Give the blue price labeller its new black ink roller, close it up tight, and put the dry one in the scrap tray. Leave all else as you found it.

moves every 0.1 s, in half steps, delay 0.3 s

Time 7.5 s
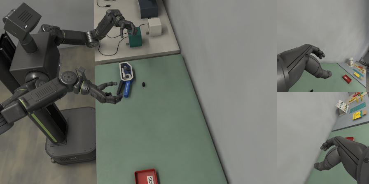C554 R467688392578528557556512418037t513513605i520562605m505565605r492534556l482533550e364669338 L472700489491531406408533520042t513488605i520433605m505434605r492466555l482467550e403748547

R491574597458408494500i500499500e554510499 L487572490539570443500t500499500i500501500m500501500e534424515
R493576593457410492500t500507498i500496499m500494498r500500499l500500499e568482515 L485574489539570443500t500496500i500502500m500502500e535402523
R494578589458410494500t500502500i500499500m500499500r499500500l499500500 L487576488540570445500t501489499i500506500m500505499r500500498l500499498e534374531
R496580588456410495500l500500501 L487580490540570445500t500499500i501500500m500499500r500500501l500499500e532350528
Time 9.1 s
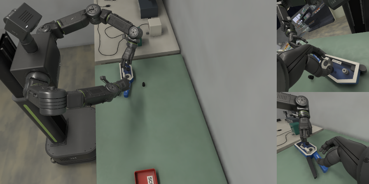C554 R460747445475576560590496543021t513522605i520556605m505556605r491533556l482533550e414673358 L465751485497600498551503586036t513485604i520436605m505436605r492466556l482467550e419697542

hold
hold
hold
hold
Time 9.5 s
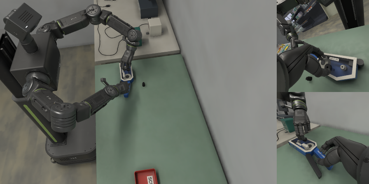C554 R459753447479576561593496536021t513522605i520556605m505556605r491533556l482533550e416685354 L465752485500600500553500585036t513485604i520436605m505436605r492466556l482467550e419697542

hold
hold
R496498501 L496498501
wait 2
L496498501
hold
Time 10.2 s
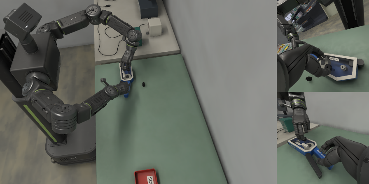C554 R459754447480576561593496536021t513522605i520556605m505556605r491533556l482533550e416685354 L465752484500600500553500585036t513485604i520436605m505436605r492466556l482467550e419697542

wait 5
R507510502499502498500 L508504503
R514520504 L514510504500502500500
R514528504 L514518504
R510528502 L510524502
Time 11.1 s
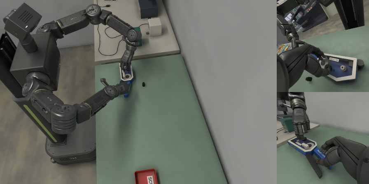C554 R459754447480576561593496536021t513522605i520556605m505556605r491533556l482533550e416686354 L465752485500600500553500585036t513485604i520436605m505436605r492466556l482467550e419697542

R503526500e511522504 L501528502
R500524500e511514507 L498526501
R498518501e511508509
Re508502509 L498510501
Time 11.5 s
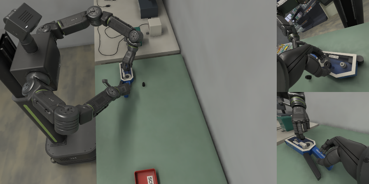C554 R462758448480577561594496535021t513522605i520556605m505556605r491533556l482533550e418690355 L467755485499600500554500584036t513485604i520436605m505436605r492466556l482467550e420700540

hold
hold
hold
Rm500501501
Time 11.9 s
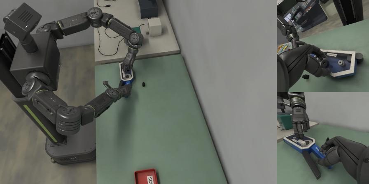C554 R462761448481577561593496535021t513522605i520556605m505556605r491533556l482533550e419690355 L467758485500600500554500584036t513485604i520436605m505436605r492466556l482467550e420701540

hold
hold
Rm499502501
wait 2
L497498500499498498500t500495500i500504500m500505500
L499498498499496498500
Rm499502502 Li500504500m500505500
L498500501500496500500t500496500i500504500m500505500
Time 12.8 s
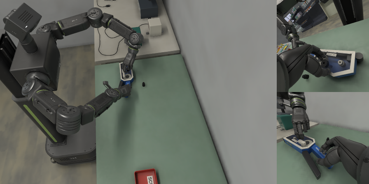C554 R462761448481577561593496535021t513522605i520556605m505556605r491533556l482533550e419690355 L467758485500600500554500584034t513484604i520437605m505437605r492466556l482467550e420701540

L498500501500494500500i500504500m500504500
Rm500503502 Lt500496500i500504500m500505500
L498500501500494500500t500496500i500504500m500505500
L498498501500492500500t500501500i500504500m499500500e498490501
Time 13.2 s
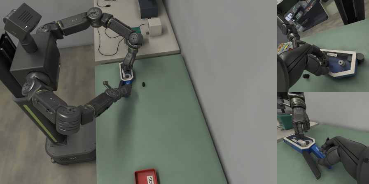C554 R462760448481577561593495535021t513522605i520556605m505556605r491533556l482533550e419690355 L467758485500600500552500585024t513479604i520442605m505443605r492466556l482467550e420701541

L498498501500474500500i500505500m500499500
L498500501500450500500t500494499i500501500m500503499
Rm499504501 L498500501500418500500t501486497i499504498m500507498r500500498l500500498
L500500503500392500500t502480494i499508497m500510496l501500498e456456566
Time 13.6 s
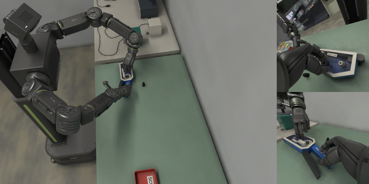C554 R462760448481577561593495535021t513522605i520556605m505556605r491533556l482533550e419690355 L467758485500600500547500588021t513479605i520446606m505445605r492466556l482467550e419700542

L498498501500374500500t501486496i499507498m500508497r500500497
L498498501499370498500t501485495m499509496l501500498
L497498500499384498500t501483494i498508497m499511496r500500498
Rm500503502 L497498500496404498500t502481494i498509497r500500498l500500498
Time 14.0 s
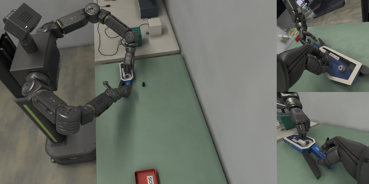C554 R462760448481577561593496535022t513522605i520556605m505557605r491533556l482533550e419690355 L468758485500600501506499600017t513476604i520447605m506446605r492466554l482467549e414694551

L497498500497420500500r500500498l500500498
L497498503497428500500t502481493r500500498e493390414
L497498503500434500500t502480493r500500498l500499498e495418426
L497498503500442500500e496456456
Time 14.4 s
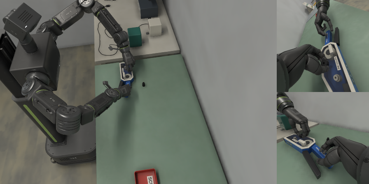C554 R462760448481577561593496535022t513522605i520556605m505557605r491533556l482533550e419690355 L468758485500600501447499585017t513476604i520447605m505446605r492466551l482467546e409677549

L498498501500446500500m500511495r500499498l500499498e502498496
L498498501499448498500e505526525
L501498502499446498500e509544535
L500498500497428497500e514564538
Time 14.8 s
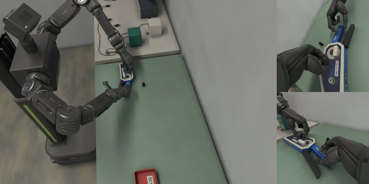C554 R462760448481577561593495535022t513522605i520556605m506557605r491533556l482533550e419690355 L467758485499600501421499561016t513476604i520447605m505446605r492466549l482466544e409667540

Rm499503502 L501498502499404498500r499499499l500499499e526570518
L501498502500382497500
L501498502500368497500
L500498500500364497500e543506408
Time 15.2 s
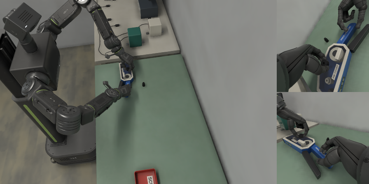C554 R462760448481577561593495535022t513522605i520556605m506557605r491533556l482533550e419690355 L467758485499600501405499532017t513476604i520447605m506446605r492465548l482466543e410675546

Rm499503501 L500498500502362499500e540496390
L497498500502364499500e529474368
L497498500503364500500e519468355
L497496500503376500500e509474366
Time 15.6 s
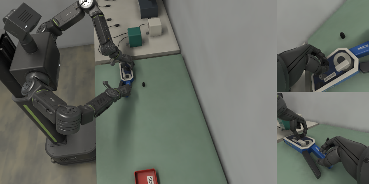C554 R462760448481577561593495535022t513522605i520556605m505557606r491533556l482533550e419690355 L468758485499600499411499455017t513476604i520447605m506446605r491465547l482465542e417678535

L497496500502394499500e504488391
L497496500502428499500
L499496498500460497500e502500459
L500498500500482500500
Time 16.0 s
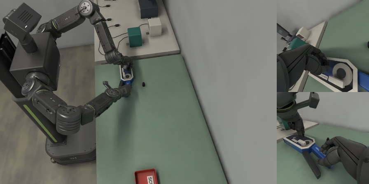C554 R462760448481577561593495535022t513522605i520556605m505557605r491533556l482533550e419690355 L467758485499600500454499411017t513476604i520447605m506446605r491465547l482465542e419674514

hold
R497504500 L498498501
hold
Lt501483495i499507498r500499500
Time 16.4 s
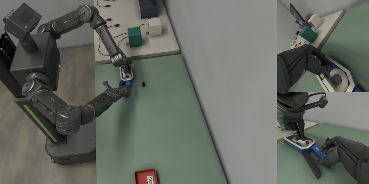C554 R462760448481577561593495535022t513522605i520556605m505557605r491533556l482533550e419690355 L467758485500600500478500403017t513476604i520447605m506446605r491465547l482465542e420674509

L497498500500502500500t500492498i500503499m499505498
L497498500500504500500t500501500i500499500m500499500r500501500
Lr500501500
Rm500502501 L498498501500506500500t500502500i499499500m500499500
L498498501500520500500t500502500i500498500m500498500e499500517
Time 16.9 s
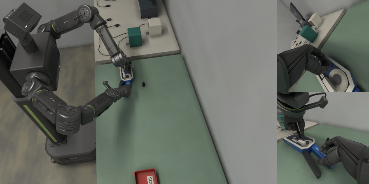C554 R461760448481577561593495535022t513522605i520556605m505557605r491533556l482533550e419690355 L467758485499600500477500403019t513477604i520446605m505445605r491464547l482465542e420674509

L498498501500542500500t500504500i500497500m500497500
Rm499501501 L498500501500574500500t500507500i500492500m500492500r500500503l501502502
L500500503499602498500m500494500r500501503l500502504e486482575
L498500501498624501500r500501506l500501503e488508615
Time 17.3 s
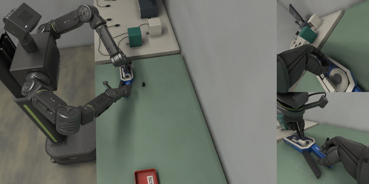C554 R461760448481577561593495535022t513522605i520556605m506557605r491533556l482533550e419690355 L467758485499600500468500405024t513479604i520443605m506442606r491465547l482465542e419673511

L497498500498632501500i500499500l500499504e484520635
L497498500497636500500l501500504e477540646
L497498500499638498500r500500502
L496498501499638498500r500500502e463548629
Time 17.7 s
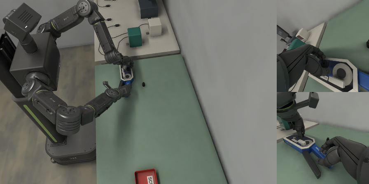C554 R461760448481577561593495535022t513522605i520556605m505557605r491533556l482533550e419690355 L468758485499600500425499433036t513485604i520436605m506437606r492466552l482467546e417673526

Rm499501501 L497500503499638498500
L497500503497632500500e466548592
L498500504496624498500
L501498502496616498500e483550551
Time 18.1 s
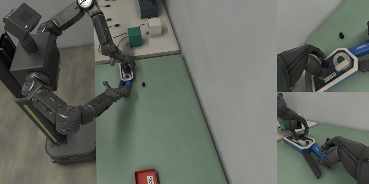C554 R462760448481577561593495535022t513522605i520556605m505557605r491533556l482533550e419690355 L467758484498600501400498502036t513485604i520437605m506436606r492466555l482467550e412679546

L504496502495612497500
L506496500495610497500
Rm499500500 L503498500496618498500
L500498500497626500500
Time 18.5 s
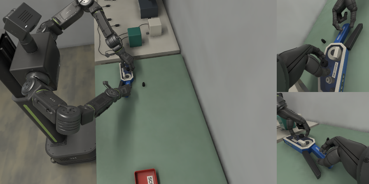C554 R462760448481577561593495535022t513522605i520556605m505557605r491533556l482533550e419690355 L467758485498600502424497565036t513485604i520437605m506436606r492466555l482467550e409686555

L497498500496634501500e539582456
L496498498494638500500
L496498498494628500500e551528415
Rm500500501 L497498497496608501500e547504413
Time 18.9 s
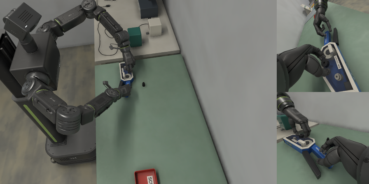C554 R462760448481577561593495535022t513522605i520556605m505557605r491533556l482533550e419690355 L468758485499600503478497597036t513485604i520437605m506436606r492466555l482467550e412701555

L499496498497574500500
L499496498500542500500
hold
hold
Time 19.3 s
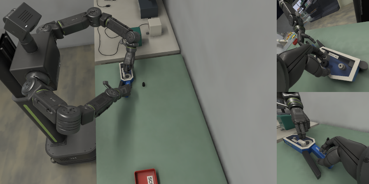C554 R462760448481577561593496535022t513522605i520556605m505557605r491533556l482533550e419690355 L467758485500600500543500590036t513485604i520437605m506436606r492466555l482467550e419704543

hold
Rm499500501
R497502500 Lt500499500i500501500m500502500
L498500501t500495500i500505500m500506500e500492497
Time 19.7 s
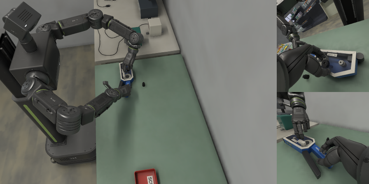C554 R462760448481577561593495535022t513522605i520556605m506557605r491533556l482533550e419690355 L467758485500600500554500584036t513485604i520437605m506436606r492466555l482467550e420704541

L498502501500498500500e500490497
R497502500 L497502503500496500500t500496500i500505500m500506500e500488500
Lt500496500i500505500m500506500e500490500
L497500503500494500500t500496500i500505500m500506500
Lt500496500i500505500m500506499
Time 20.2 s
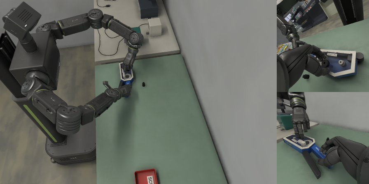C554 R462760448481577561593495535022t513522605i520556605m505557606r491533556l482533550e419690355 L467758485500600500554500584027t513481604i520441605m506442606r492466555l482467550e420703541

L498500501500494500500t500501500i500505500m500501499
L498500501500494500500t500497499i500502499m499504498
Rm499499500 L498500501500480500500t501490498i499504499m499506498r500500498l500500499
L498500501500458500500t501485496i499506498m499509497l500500498
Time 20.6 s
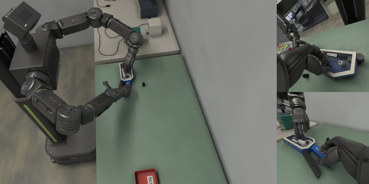C554 R461760448481577561593496535022t513522605i520556605m505557606r491533556l482533550e419690355 L467758485500600500551500586020t513479605i520446606m506446606r492466555l482467550e420702541

L498500501502426499500t501488497i499505498m500507497r500500497
L498500501502398499500t501490497l501500498e458470570
Rm499499500 L498498501500378497500t501489497i499506498r500500498l501500498
L498498501499368498500t501487496i499507498m500508497r500500498e455420549
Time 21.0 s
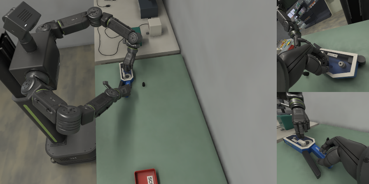C554 R462760448481577561593496535022t513522605i520556605m505557606r491533556l482533550e419690355 L467758485500600500539500592018t513477604i520447606m505447606r492466554l482467548e418701546

Rm499499499 L497498500496372498500r500500498l500500498e466390513
L497498500496384498500r500500498
L497498500496396498500m499508497r500500498l500500498
Rm500498500 L497498503497414500500t502486496r500499498e494358395
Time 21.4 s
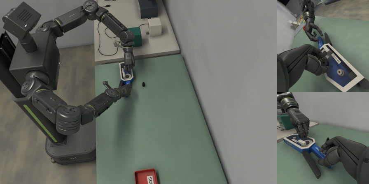C554 R461760448481577561593496535022t513522605i520556605m505557605r491533556l482533550e419690355 L468758485500600502467498594017t513477604i520446605m506447605r492466551l483467546e411690554

L495498504497430500500e495408420
L495498504498442501500
L497498503497446500500e501518517
L498498501499448498500m500507498r500499499l500499499e506544537
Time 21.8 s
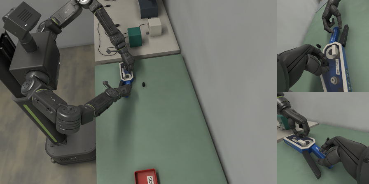C554 R461760448480577561593496535022t513522605i520556605m505557605r491533556l482533550e419690355 L468758485500600501428499569017t512478604i520447605m505448605r492466549l482467544e409668541

Rm500500501 L500498500500436497500e512564542
L500498500500412497500e523568520
Rm500501501 L501498502500388497500
L501498502499372498500
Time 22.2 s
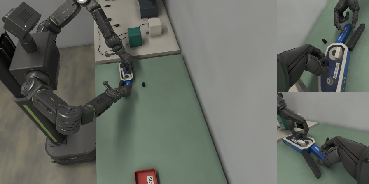C554 R462761448481577561593496535021t513522605i520556605m505555605r491533556l482533550e419690355 L467758485499600500411499545017t513477604i520447605m505448605r492465548l482466543e410672545

Rm500502501 L500498500500364497500r499499499l500499500e544508413
L499498498502362499500e543498393
Rm500502501 L496498498503362500500e534480371
Rm500503501 L496498498503362500500e524474359
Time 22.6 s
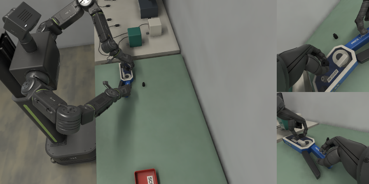C554 R461760448481577561594496535021t513522605i520556605m505555605r491533556l482533550e419690355 L467758485499600500401499488017t513478604i520447605m506448606r492465548l482466543e415678541

L496498498503370500500e512472361
L496496498502388499500e506484384
L497496497502416499500e503494414
Rm499502501 L497496497499450498500
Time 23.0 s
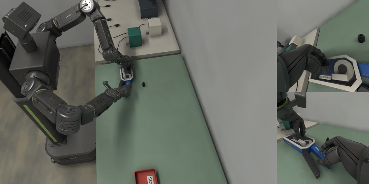C554 R461761448481577561594496535021t513522605i520556605m506556605r491533556l482533550e419690355 L468758485499600500436499423017t513477604i520447605m506448606r491464547l482465543e420674520

hold
hold
Rm499503502 L497498500500496500500
hold
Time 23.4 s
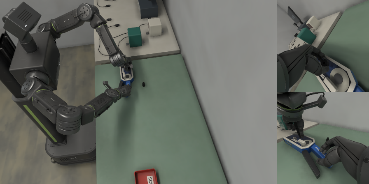C554 R462760447480577561594496535021t513522605i520556605m505556605r491533556l482533550e419690355 L467758485500600500475500403017t513477604i520447605m506448606r491464547l482465543e420673510

Rm500503502
Lt501492498i499504499m500504498
Rm500504502 L498498501500502500500t500499500i500501500m500501500
L498498501498504501500t500501500i500499500m500499500
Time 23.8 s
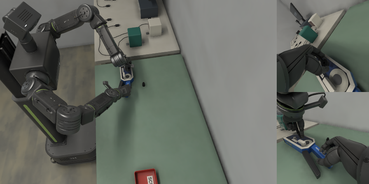C554 R462760447481577561594496535021t513522605i520556605m505556605r491533556l482533550e419690355 L467758485500600500478500403017t513477604i520447605m506447606r491464547l482465543e420673510

Rm500504501 L498498501498506501500t500502500i500499500m500499500
L498500501500516500500t500502500i500498500m500498500e500502513
L498500501500536500500t500503500i500498500m500498500
L498500501500564500500t500507500i500493500m500489499r500500501l500500501
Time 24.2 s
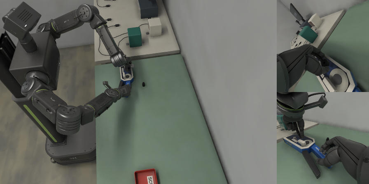C554 R461760447481577561594496535021t513522605i520556605m505556605r491533556l482533550e419690355 L467758485500600500476500403021t513479604i520445606m506445606r491464547l482465543e420673510

L498498501500594500500t500505500i500493500m500491499r500502505l500502504e486482564
L497500503500616500500m500494499r500501504l500501503e488500603
Rm500504502 L496500501498630501500m500499500l501501504e485520631
L496500501498634501500r501502503l500500502e479536644
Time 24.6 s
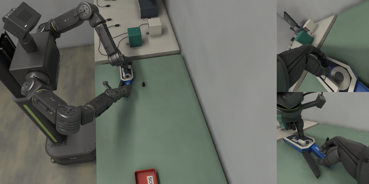C554 R461760447480577561593496535022t513522605i520556605m505557605r491533556l482533550e419690355 L468758485500600500443500418035t513484604i520438606m506436605r491465550l481466545e419671515

L497498500497636500500r501502503
L498498501499638498500l500500501e464550633
L497498503499638498500r500499502l501501502
L498498504499634498500e462546598
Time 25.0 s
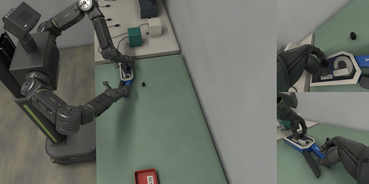C554 R461760447481577561594496535022t513522605i520556605m505557605r491533556l482533550e419690355 L467758485498600500405499469036t513485604i520437606m506436606r492467553l481466548e416675536

L498500504497624500500m500501500
Rm500503501 L500498503496614498500
L503498500496610498500e489562543
L504496499495608497500e498604541
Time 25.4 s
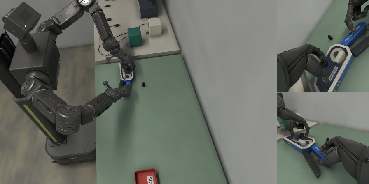C554 R461760448481577561594496535022t513522605i520556605m505557606r491533556l482533550e419690355 L467758485498600502412497548036t513485604i520436606m506436606r492466555l482467550e410681551

L504498502496612498500
L501498504494622500500
Rm499502501 L497498503496632501500
Rm499501501 L496498498496638501500e546562437
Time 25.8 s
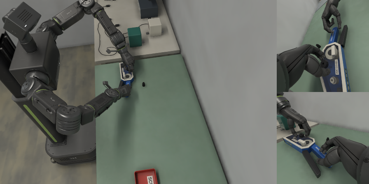C554 R461760448481577561594496535022t513522605i520556605m506558605r491533556l482533550e419690355 L467758485499600502447498585036t513485604i520436606m506437606r492466555l482467550e409693557

L496498498494632500500e555532419
L497498497494616500500e547504413
L497496497497588500500e540490424
L499496498499554498500
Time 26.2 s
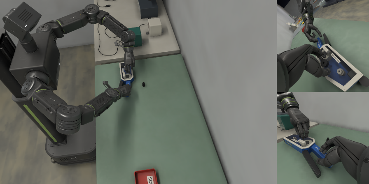C554 R462760448481577561594496535022t513522605i520556605m505558606r491533556l482533550e419690355 L467758486500600501516499599036t513485604i520436606m506437606r492466555l482467550e415705551

Rm500500501
L498500501500510500500
hold
Rm499500500
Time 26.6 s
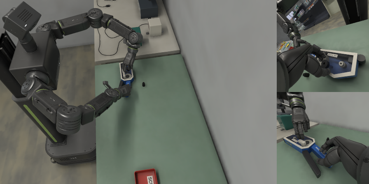C554 R461760448481577561593496535022t513522605i520556605m505558606r491533556l482533550e419690355 L467758485500600499552500585036t513485604i520436606m506437606r492466555l482467550e420703542

hold
Rm499499500 Lt500496501i500505500m500505500
L498498501502498499500i500506500m500506500
L500498503502496499500t500495500i500506500m500506500
Rm499499500 Lt500494500i500506500m500506500
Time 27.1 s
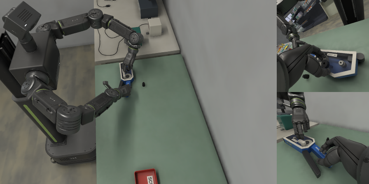C554 R461760448481577561593496535022t513522605i520556605m505558606r491533556l482533550e419690355 L467758485500600499553500585034t513484604i520438606m506438606r492466555l482467550e420704541

L498500501500496500500t500494500i500506500m500506500
L498500501500496500500t500495500i500506500m500506500
Rm499498500 L498500501500494500500t500498499i499502499m500502499
Rm500498499 L498500501500494500500t500492498i499504499m499504498r500500499
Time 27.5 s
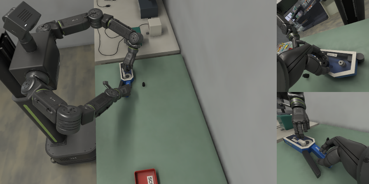C554 R462760448481577561593496535022t513522605i520556605m505558606r491533556l482533550e419690355 L468758485500600500552500585021t513478605i520445606m506445606r492466555l482467550e420703542

L498500501500486500500t501486496i499506498m499507497r500500497l500500498
L498498501500468500500t502484495i499508497m499508496l501500498
Rm499498500 L498498501500440500500l501500498e476484546
L497498503500408500500i498508498m500509497r500500498l501500498
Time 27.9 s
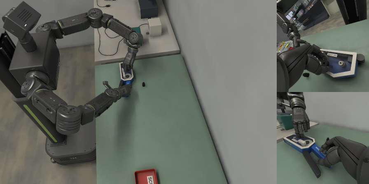C554 R461760448481577561593496535022t513522605i520556605m505557605r491533556l482533550e419690355 L468758485500600500549500587019t512477605i520446606m505446606r492466555l482467550e419703543

L497498503500384500500r500500498l500500498e453454571
L497498503499372498500i498509498r500500498l500500498
L497498500499372498500e461404531
L497498500496382498500i498510497r500500498l500500498
